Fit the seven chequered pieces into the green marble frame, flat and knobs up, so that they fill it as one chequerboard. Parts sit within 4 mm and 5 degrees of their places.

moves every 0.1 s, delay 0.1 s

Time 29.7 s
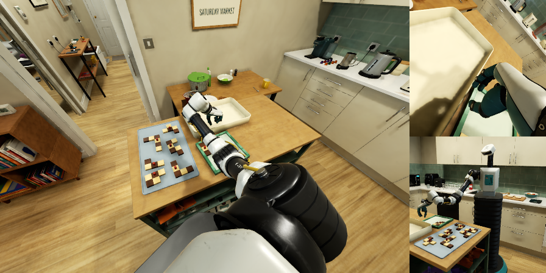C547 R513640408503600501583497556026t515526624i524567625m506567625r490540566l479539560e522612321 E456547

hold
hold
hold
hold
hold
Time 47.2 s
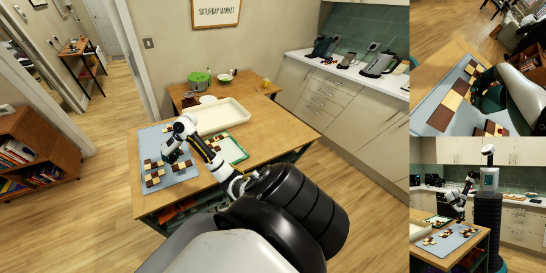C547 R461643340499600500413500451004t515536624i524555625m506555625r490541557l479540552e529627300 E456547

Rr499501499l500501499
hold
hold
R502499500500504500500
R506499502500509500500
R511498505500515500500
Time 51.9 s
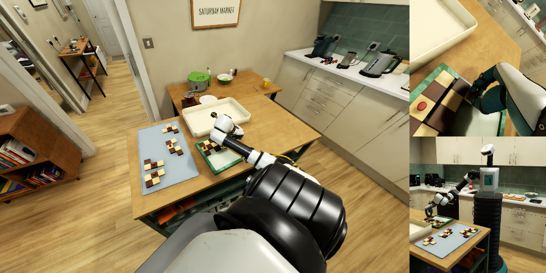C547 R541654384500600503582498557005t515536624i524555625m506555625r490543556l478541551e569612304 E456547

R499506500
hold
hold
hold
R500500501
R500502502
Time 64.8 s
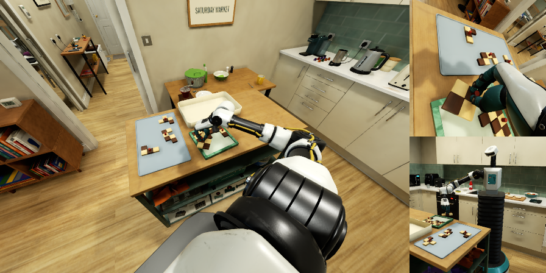C547 R497640373500600500402500519003t516537624i524554626m506556625r490543556l478542551e578589317 E456547

R505503500500473500500
R506504500500472500500
R506507499500473500500
R505510499500475500500
R504515499500480500500
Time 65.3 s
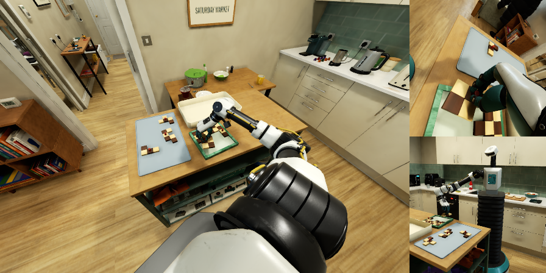C547 R500644374500600500404500473003t516537624i524554626m506556625r490543556l478542551e568597319 E456547

R502518499500486499500
R501518499500492499500
R500514499
R500507499
hold
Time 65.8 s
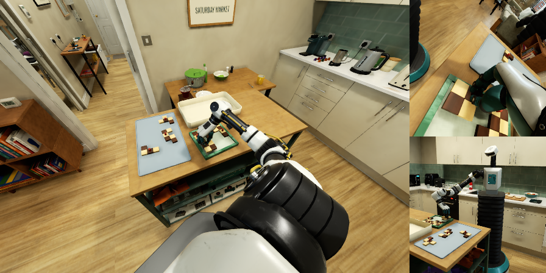C547 R501652374500600500410500457003t516537624i524554626m506556625r490543556l478542551e561604319 E456547

hold
hold
R501500499499497499500t500511496i498493497
R501501499497495499500
R500503499
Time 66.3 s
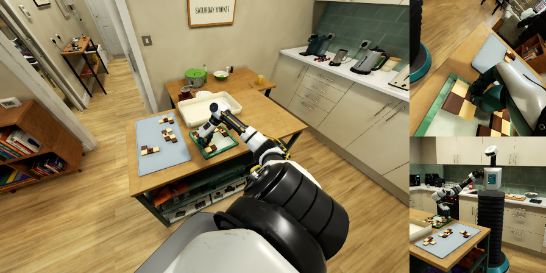C547 R501653374501600498411500454003t515537624i524553625m506556625r490543556l478542551e558605319 E456547

R500504499499498500500
R500505498
R500505498
hold
hold
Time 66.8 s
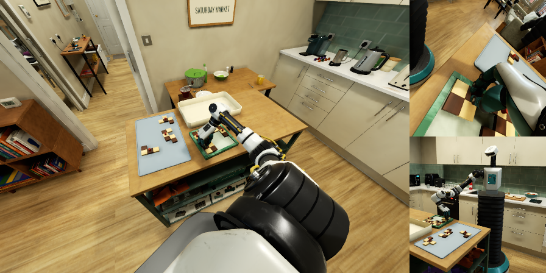C547 R501656374501600497412499452003t515537624i524553625m506556625r490543556l478542551e556606319 E456547

hold
R499501498500501500500
R498502497500502500500
R497502496500503500500
R497500495t500509498i499496499m500495498
R498499496500502500500t500503499i500499499m500498499
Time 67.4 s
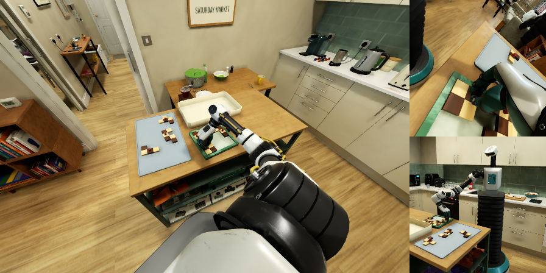C547 R500657373501600497411499455003t515537624i524553625m506556625r490543556l478542551e557607318 E456547

Rt500499500i500501500m500501500
Rt500497500i500504500m500503500
Rt500496500i500505500m500505500
R500496499t500490500i500513500m500512500r500498503l500500503
R500493499t500493500m500509500r500499503l500499503
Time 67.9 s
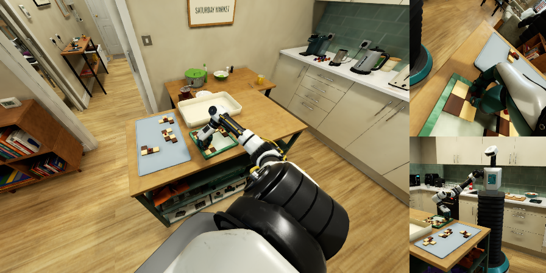C547 R500657372501600497410499456013t515532625i524558625m506561625r490543556l478542551e557606318 E456547

R500487499i499507500m500504500r500498506l501498506
R500483499r500499504l500499503
R500481499l500500503
R499483499r500500502l500500502
R499488499r500500502
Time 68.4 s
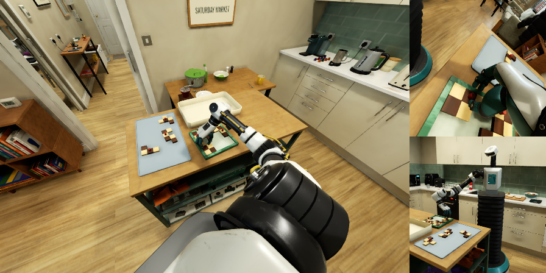C547 R500651372501600497410499456027t515526625i523567625m506567625r490541563l478540557e560603319 E456547

Rr500500502
Rr500500502l501500501
hold
Rl500499501
R497496500500501500500
R493490502501505500500
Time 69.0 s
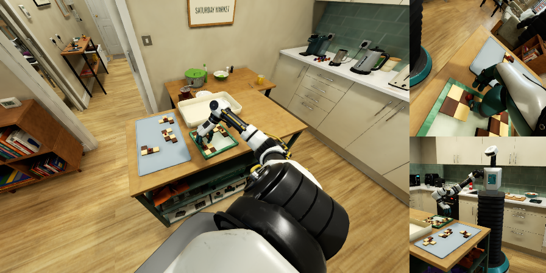C547 R500649372501600497410499456027t515526625i523567625m506567625r490541566l478539559e560603320 E456547

R485487505501510500500
R476487509501516500500
R467491513500521500500l501500500
R460494517501526500500
R456497519501529499500
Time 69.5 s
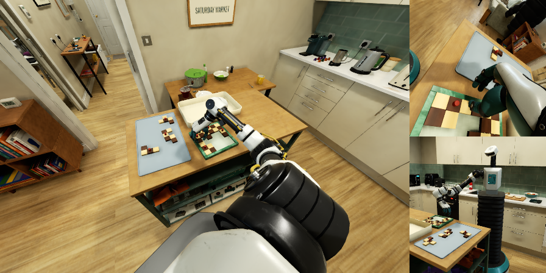C547 R489644377500600497402500479027t515526625i523567625m506567625r490541566l479539560e552607320 E456547

R454498520501531500500
R454498519501531500500
R455498519502531500500
R454498519502531499500
R455499519502530499500
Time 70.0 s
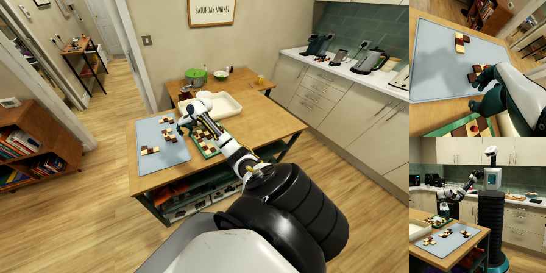C547 R467644387499600498405500531027t515526625i523567625m506567625r490541566l479539560e527616316 E456547

R454499519501531499500
R455500519501531499500
R457501518502529499500
R460504517502527499500
R468507513502522499500
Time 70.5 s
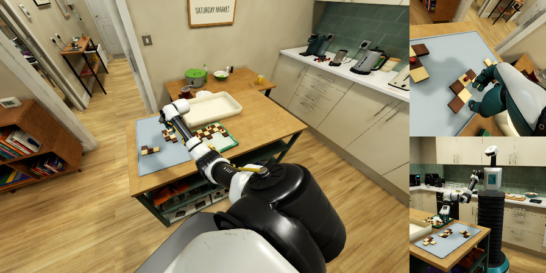C547 R447645397499600498430501571027t515526625i523567625m506567625r490541566l479539560e503613313 E456547

R476510509501516499500
R485512505501511499500
R492512502501506499500
R497509500
R499503499501501500500
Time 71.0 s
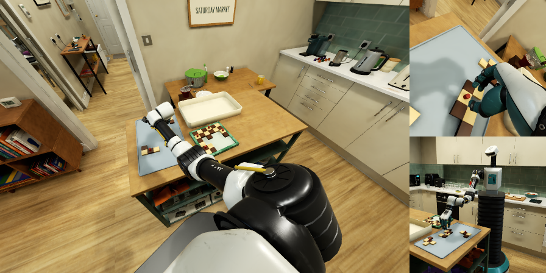C547 R436651401501600499451501587027t515526625i523567625m506567625r490541566l479539560e490605313 E456547

hold
hold
hold
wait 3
R501498498
hold
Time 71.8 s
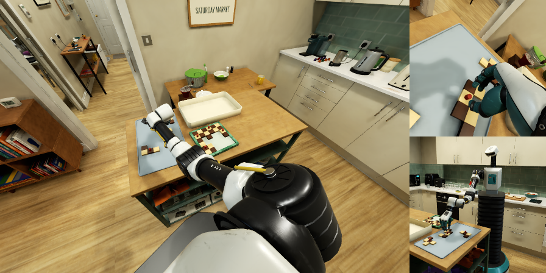C547 R436651402500600500451500587027t515526625i523567625m506567625r490541566l479539560e490605312 E456547

hold
hold
R500504499t500504499i500499500m500499500
R500511500t501508498i500497499m500497499r500500499l500500498
R499516499t500502500i500499500m501500500r500499500l500501500
R499517499t500504500i500498500m500498500r500500499l500500499
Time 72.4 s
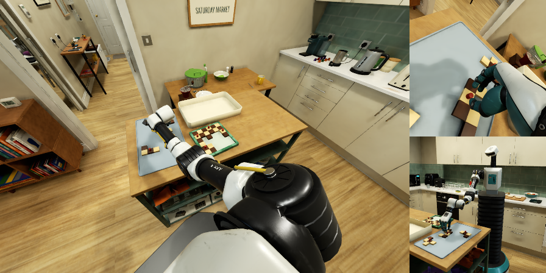C547 R436656402501600500451501587019t515531623i523565625m506565625r490540565l479539559e489605313 E456547

R500512498t500501501i500497501m500496501r500500501l500500501
R500505498t500503500i500496500
R500500498t500503500i500495500m500495500
Rt500504500i500495500m500494500
Ri500495500m500495500
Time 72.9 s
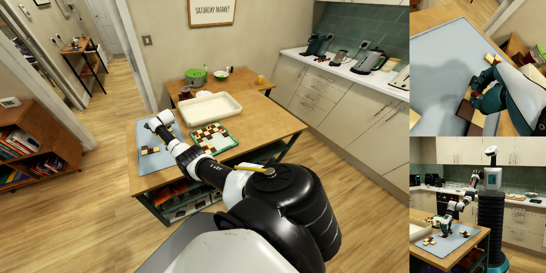C547 R436660402500600500451500587010t515534624i523560626m506559625r490540566l479539560e489605312 E456547

Rt500503500i500495500m500495500
Rt500499500i500494500m500499500
Rt500503499i500498499m500498499
Rt501509497i499498498m500497497r500500498l500500498
Rm500497498r500500497l501500497
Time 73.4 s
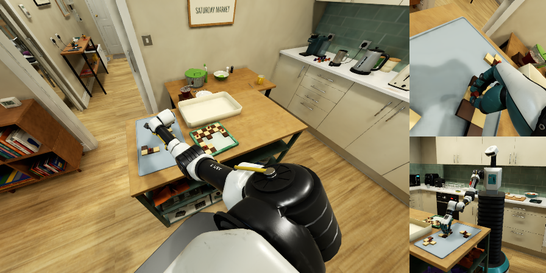C547 R436660402500600500451500587006t515535624i524556625m506556625r490540566l479539559e489605312 E456547

Rr500500497
Ri499496499m500496499r500500497l501501497
R500494499t500507498r500500497
R500490499r500500497l500500498
R500481499r500500497l500500498
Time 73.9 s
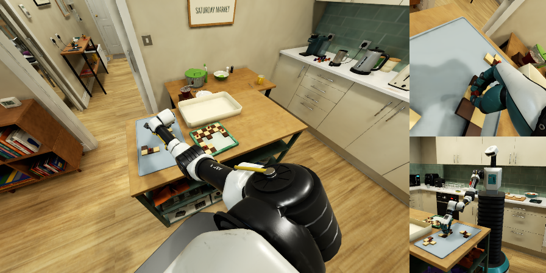C547 R436658402500600500451500587005t515536624i523557625m506556626r490540561l479540555e489605312 E456547

R501473498t500508498l500500498
R500465498m500495498r500501497l500501498
R500463498l500501498
R500467499t501509497
R500474499i499495498r499501499l500501499
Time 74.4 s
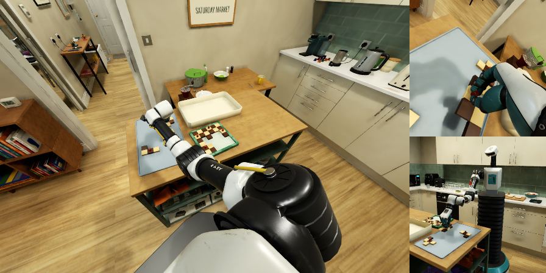C547 R436644402500600500451500587005t515536624i523557625m507556626r490541557l478541552e489605313 E456547

R500485499
Rr500501499
hold
R500498498t501510497r500501499
hold
R504497497500498500500m499494497
R510498496500494500500
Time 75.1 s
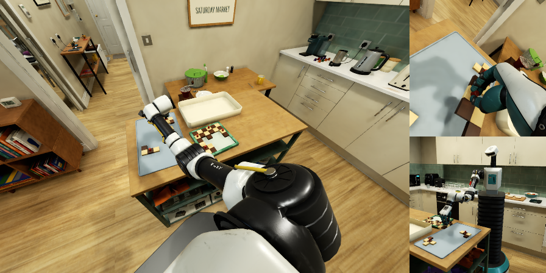C547 R436640402500600500451500587005t516536624i523557625m507556626r490543556l478542551e489604313 E456547

R521498495500488500500
R530498494501482500500
R540498492501477499500
R547498490501472499500
R552498489501468499500
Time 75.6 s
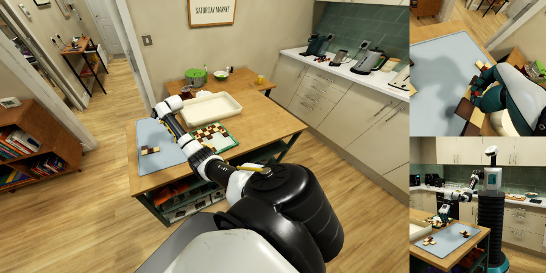C547 R449640399501600501429500571005t516536624i523557625m506556625r490543556l478542551e507612315 E456547

R554498489501466499500
R554497489501466500500
R553497489501467500500
R554497488500467500500
R554497488500467500500
